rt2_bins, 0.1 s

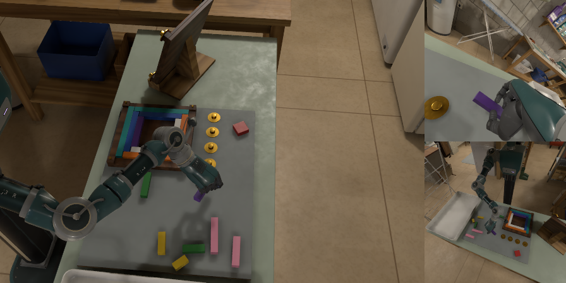R 646 38 68, 0 -1 -100, 94 -35 1, 8, tips 18 30 107, 18 62 108, 6 44 64, -10 42 57, -22 41 52. Base. Camera 736 -572 1144, -7 59 -81, 99 11 -1

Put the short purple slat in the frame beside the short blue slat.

0 122 136 130 127 128 142 255 128 128 128 128 128 128 128 128 128 128 128 128 128 128 128 128 128 128
